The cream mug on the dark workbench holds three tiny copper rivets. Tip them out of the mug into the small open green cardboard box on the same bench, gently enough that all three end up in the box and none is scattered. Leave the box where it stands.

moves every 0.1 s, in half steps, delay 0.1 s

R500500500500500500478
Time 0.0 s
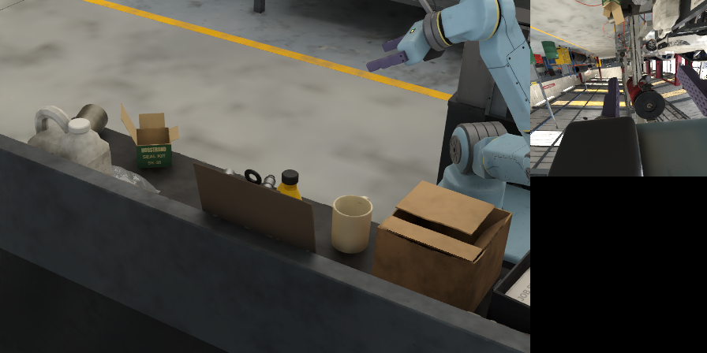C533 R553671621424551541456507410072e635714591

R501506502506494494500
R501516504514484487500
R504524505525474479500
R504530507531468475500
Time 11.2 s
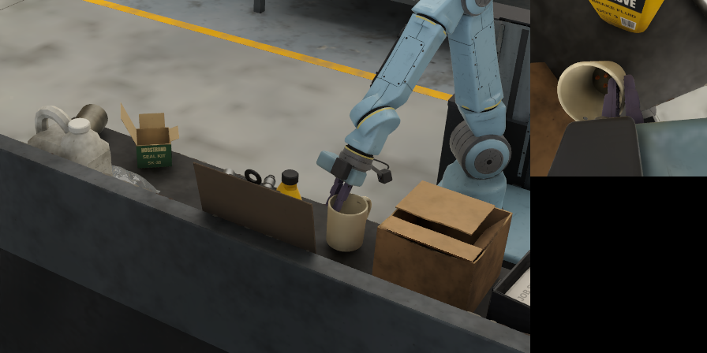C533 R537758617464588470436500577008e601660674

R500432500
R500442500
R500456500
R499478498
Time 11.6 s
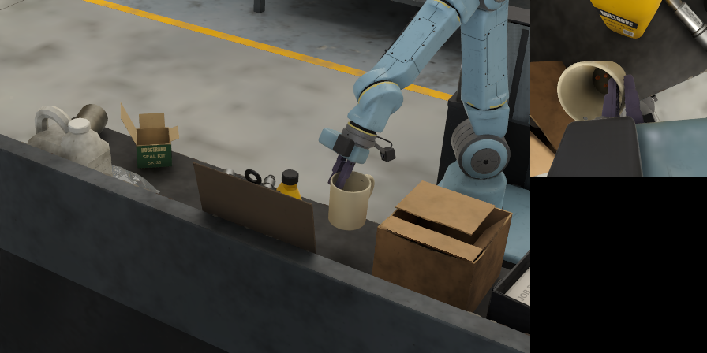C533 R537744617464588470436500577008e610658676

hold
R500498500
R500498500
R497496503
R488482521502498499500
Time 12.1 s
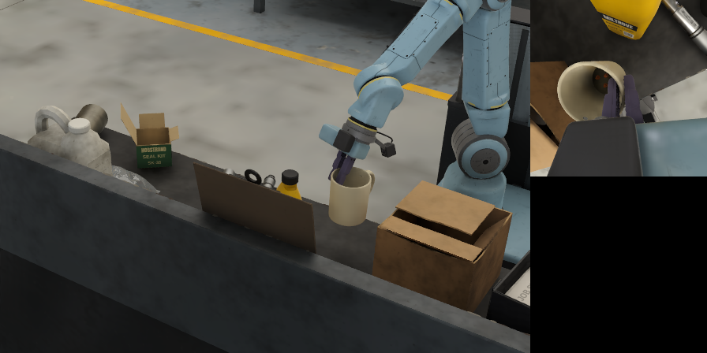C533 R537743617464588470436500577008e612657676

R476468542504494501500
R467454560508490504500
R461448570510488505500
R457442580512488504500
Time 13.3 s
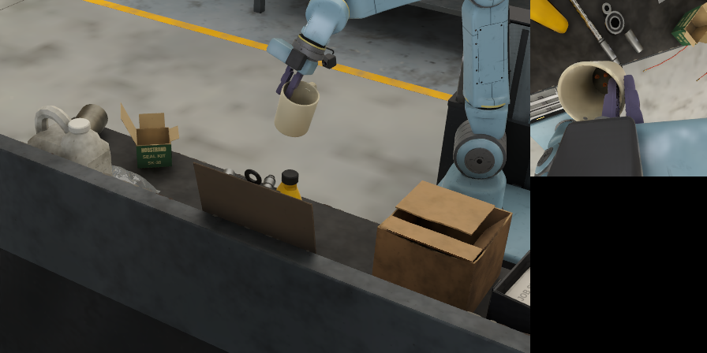C533 R509715660457589484421471554008e610657682

R416490558524484521500e448512522
R419494553525484523500e451514523
R419494553525484523500
R419496549525484525500
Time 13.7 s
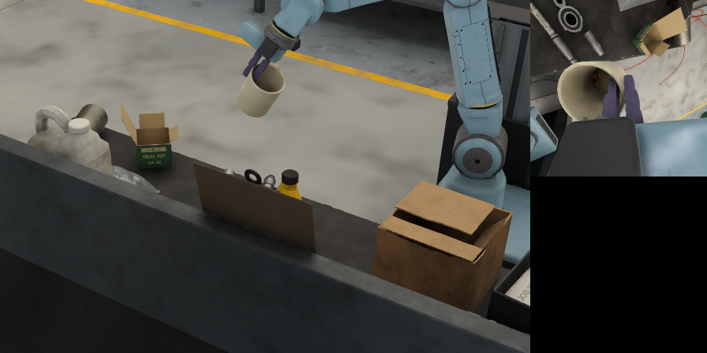C533 R493712671447585493420453539008e599660686

R417498549524484526500
R414500546522482526500
R414502544522484526500
R411506537522484528500
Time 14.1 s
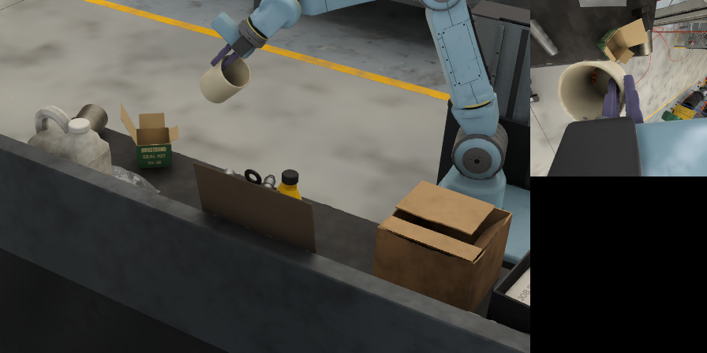C533 R472712684431572500428432516008e588664691

R408510529520484529500
R403512525519484530500
R399514520519484530500
R396518516519482530500
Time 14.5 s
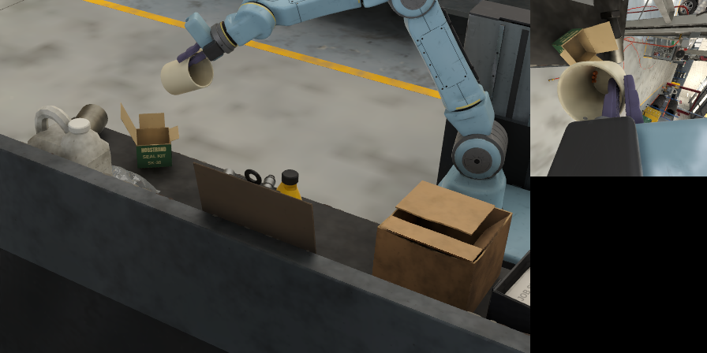C533 R452714691418557501443418497008e574671695

R396520512517482530500
R403518512514484529500
R415516510511486526500
R431512509510490522500
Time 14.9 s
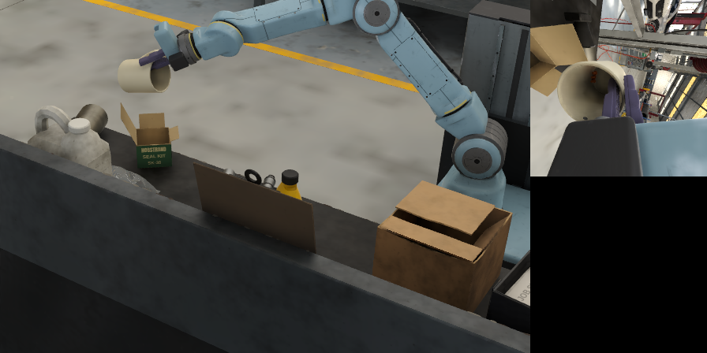C533 R430718695408539496463409480008e557684700

R449508507506492517500
R473502496504494511500
hold
hold
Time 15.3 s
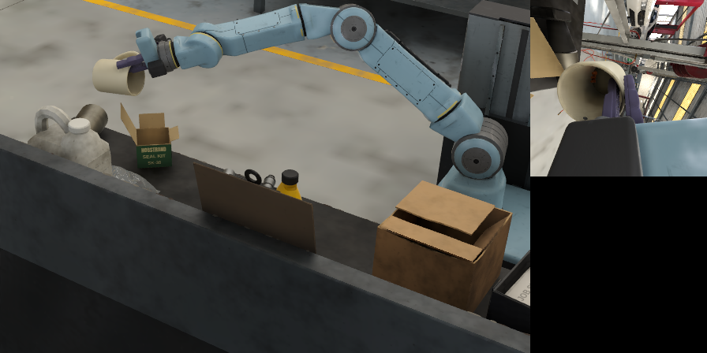C533 R418721697404528492475407473008e548695705

hold
R500498500
hold
R500498500
hold
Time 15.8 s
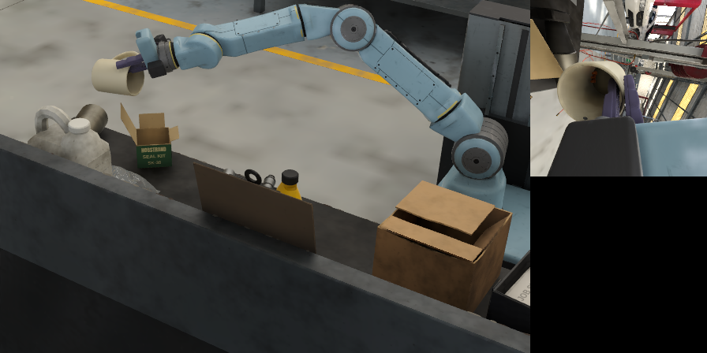C533 R418720697404527492476407473008e548695705

R501498497501500504500
R506500494503500509500
R511502490508500516500
R520508489510500524500
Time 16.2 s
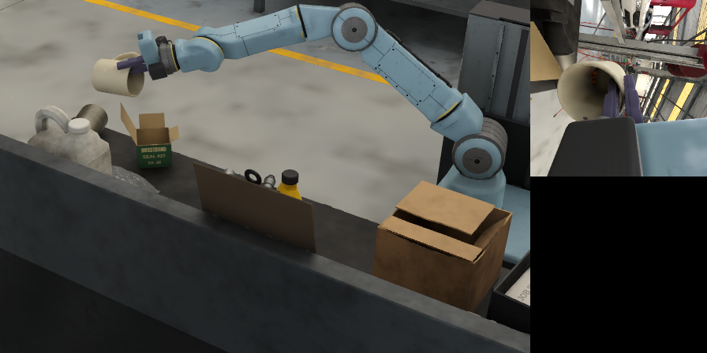C533 R419721696403523492480406472008e548694702

R524510490512500528500
R525510492512500528500
R521508493513500527500
R517510494513502525500
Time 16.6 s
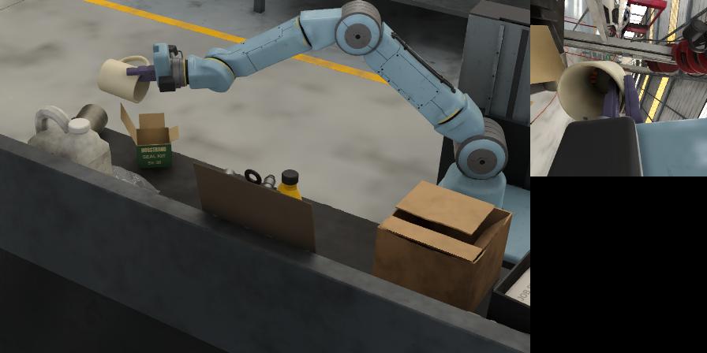C533 R424723693400504493499407464008e550690691

R515510495510502522500
R511508496508500518500
R509506495507498515500
R506504494504500513500
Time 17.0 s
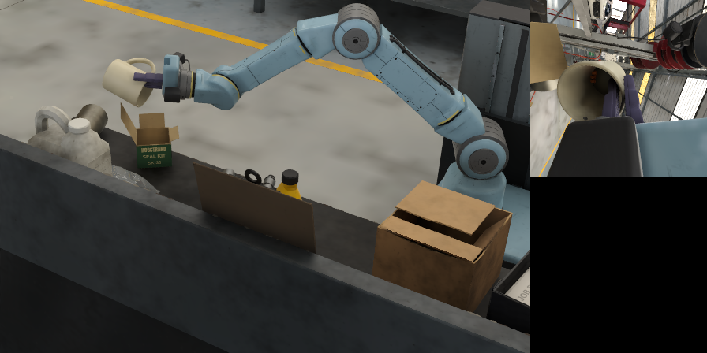C533 R427725693401489494512410457008e549691689

R507502496504500511500
R506502498505500509500
R504502499504500507500
R503502497503500508500
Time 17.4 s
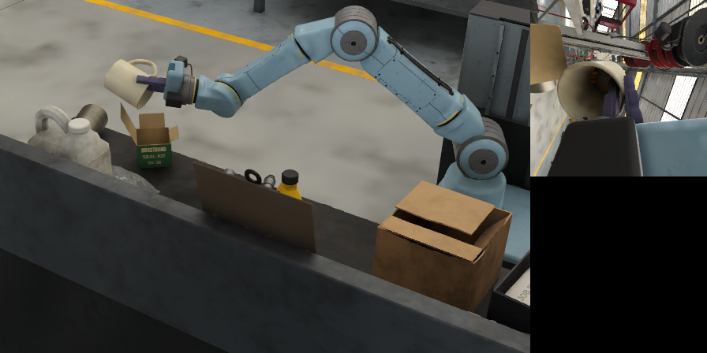C533 R429726692402482493519413455008e548692689

R503502497503500508500
R504502499503500508500
R506502498503500508500
R506502498505500509500
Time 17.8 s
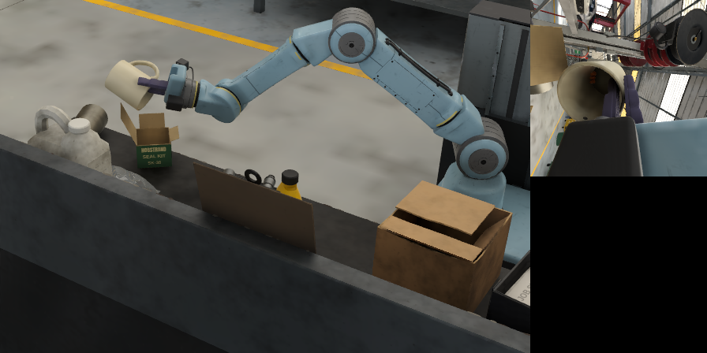C533 R429727691403478493523414454008e547693689

R504502499505500509500
R502502499503500508500
R504502499503500508500
R506502498504500507500
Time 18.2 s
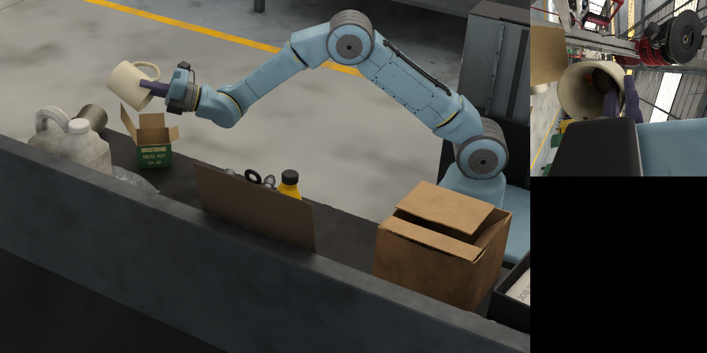C533 R430728691404473492527417452008e546695689

R504502499504500507500
R504502499503500508500e495506510
R504502499503500508500
R504502499503500508500
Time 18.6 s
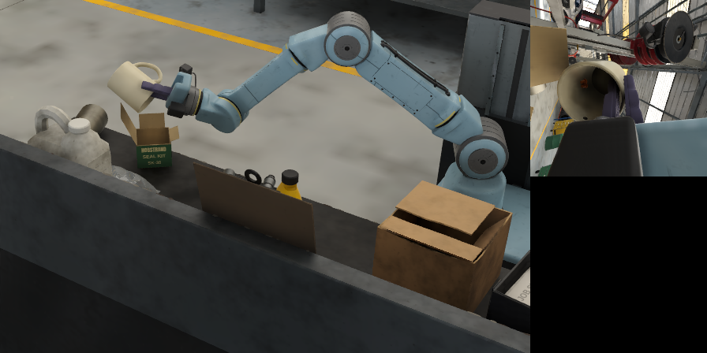C533 R431728691406468492532419450008e545696690

R505502496504498507500
R504502499504500507500
R504502499503500508500
R503504497503500508500
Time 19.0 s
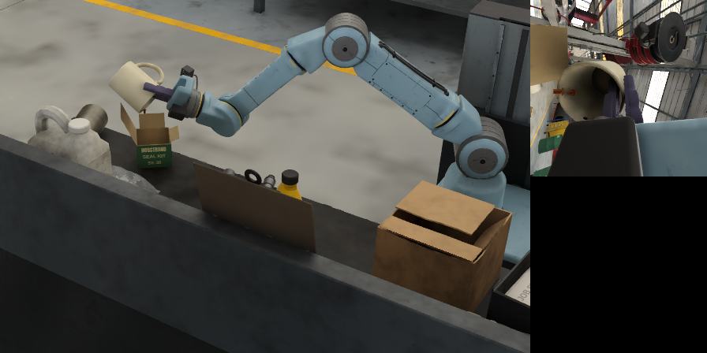C533 R432729690407464491536422448008e544697691

R504502499503500508500
R504502499503500509500
R503502497505500509500
R504504499505500509500
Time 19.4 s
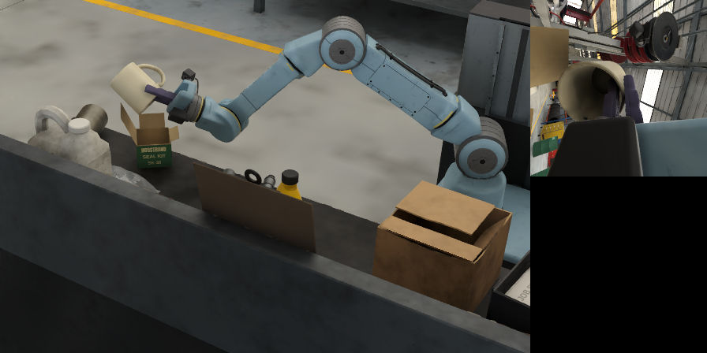C533 R433730690409459490539425447008e542699692

R506502498503500508500
R504502499502500506500
hold
hold
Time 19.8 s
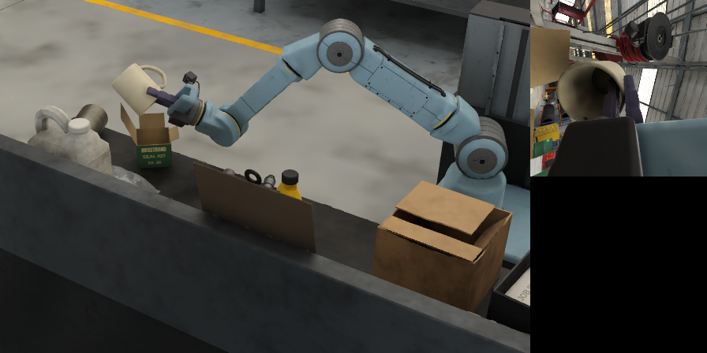C533 R434731689411455489543428445008e541701692

hold
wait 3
R493490504496500489500
R485482507491500473500
R480474509486500465500
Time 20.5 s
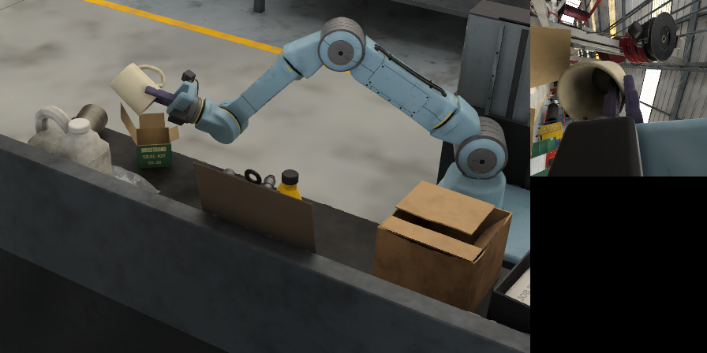C533 R432730690409460490538424447007e542700692

R473476509481500458500
R472476512481500456500
R472476512483500455500
R472478512484500459500
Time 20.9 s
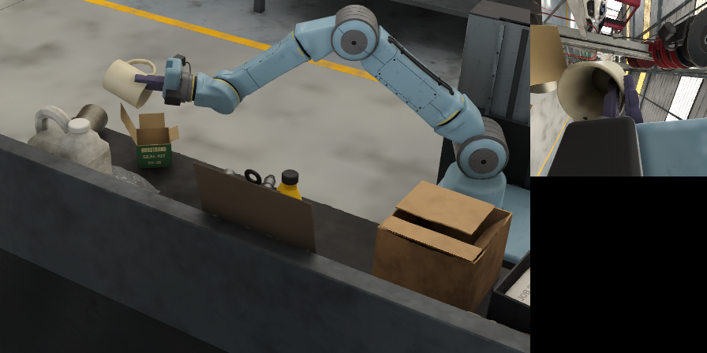C533 R427726692401486493516411457007e548692689

R474478511485500463500
R482480510486500465500
R505478509483506463500
R532472506483510462500
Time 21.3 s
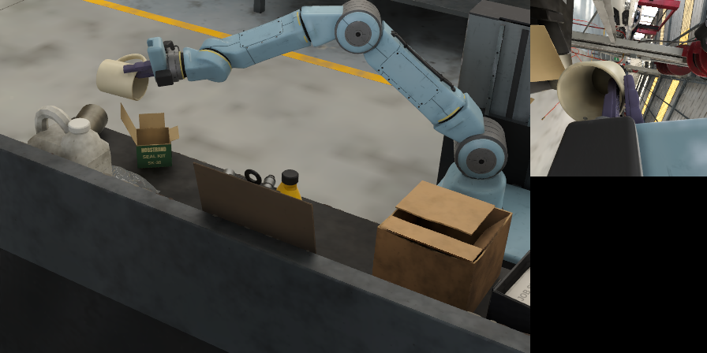C533 R422721694402519493484406469008e550690693

R566468495483512462500
R598470490481516464500
R619474478482518466500
R624476479480518467500
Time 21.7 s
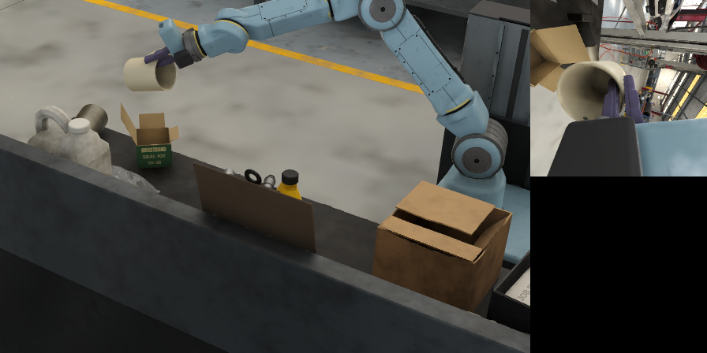C533 R439715693411545499456411486007e562680699

R621482478478518465500
R621486472478520465500
R620490455476520466500
R615494440471520465500
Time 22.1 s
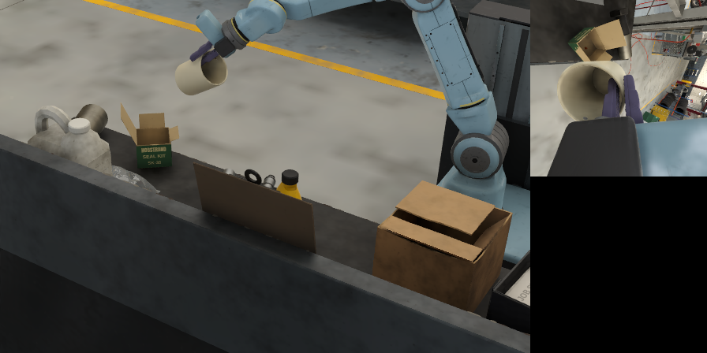C533 R466712688425566502434425508008e582667695

R610498433469522466500
R609502429468522467500
R608504427466522469500
R607506430466522469500
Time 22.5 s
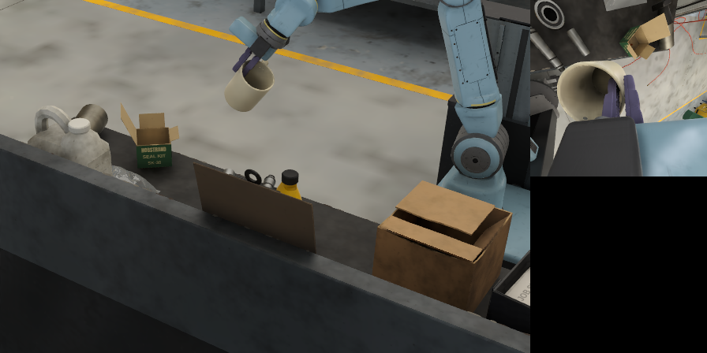C533 R490712673444582496422448534008e597660688

R606510428467520471500
R603516425466520476500
R592530416470520481500
R575544411476518485500
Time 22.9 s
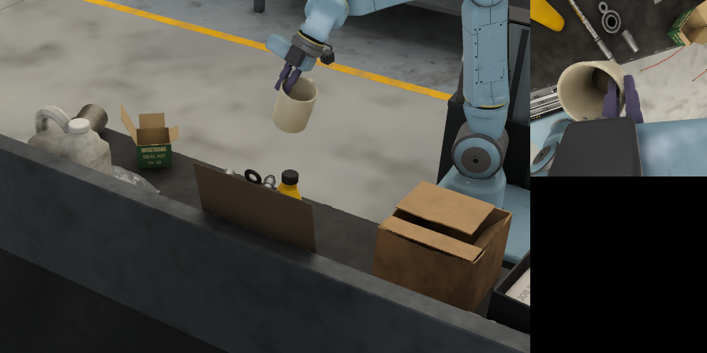C533 R512715657458589482422475557008e611657682

R562558409481516487500
R556562409484516491500
R553566406487516492500
R551566409487514494500
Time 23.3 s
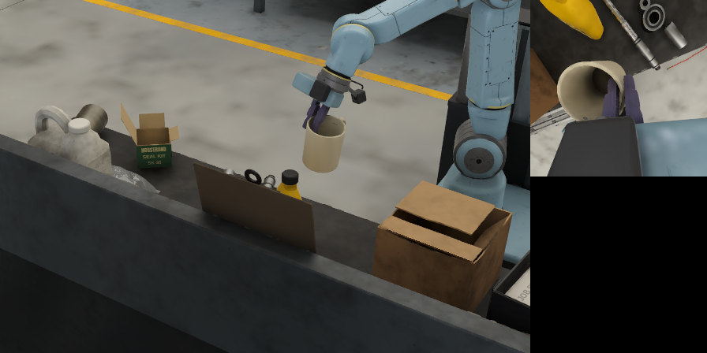C533 R526728638463590475428489569008e617657679

R548572416487512494500
R541578427488512496500
R529582448492508496500
R517576469495504497500
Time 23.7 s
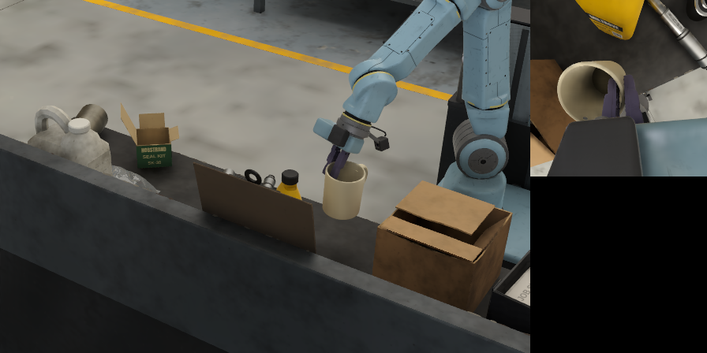C533 R535744620463588471435497576008e612657677

R508564487
R506548494
R503534497499500498500
R501526497
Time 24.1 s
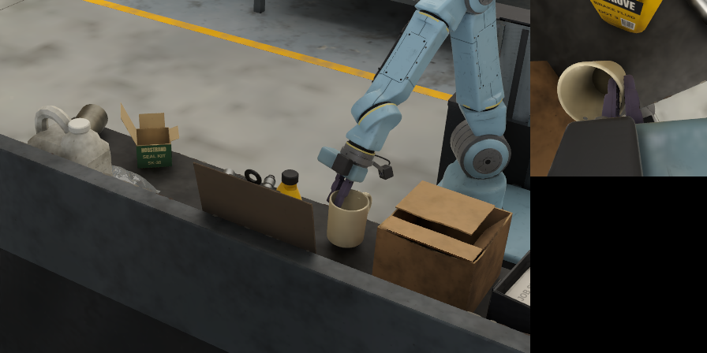C533 R537756618463588470435499576008e602659675

R500516500
hold
hold
R502498499500500500540
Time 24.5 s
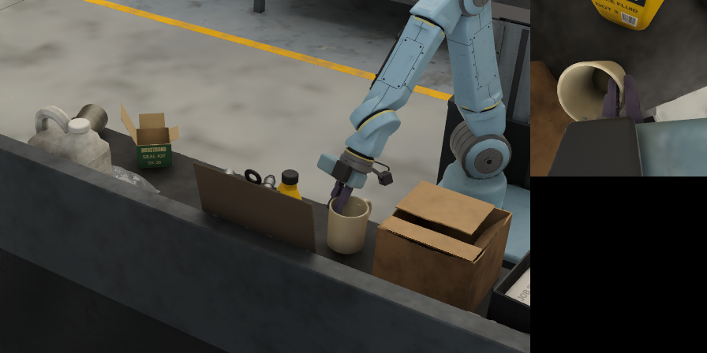C533 R537760617464588470435500576008e599660674

R501500497500500500540
R503502495500500500540
R505498496500500500540
R511484502500500500538
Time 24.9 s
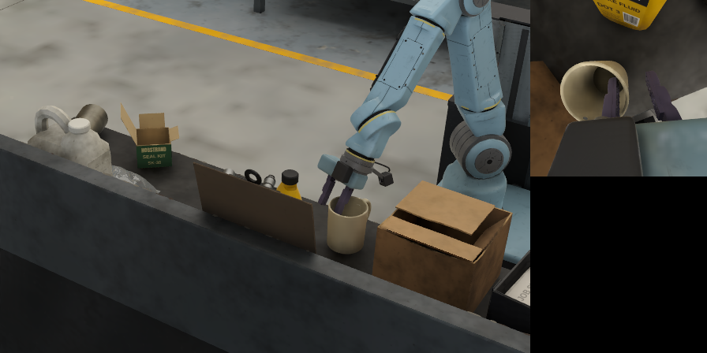C533 R538760617464588470436500576035e599660674

R513468508
R517458511
R519450513
R519440513
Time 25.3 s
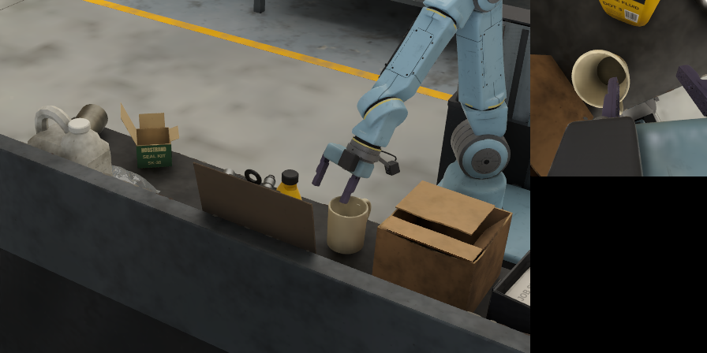C533 R541753618464588470436500577072e607658676

R518432511
R520436508500500500500
R517444507e563500491
R513456506
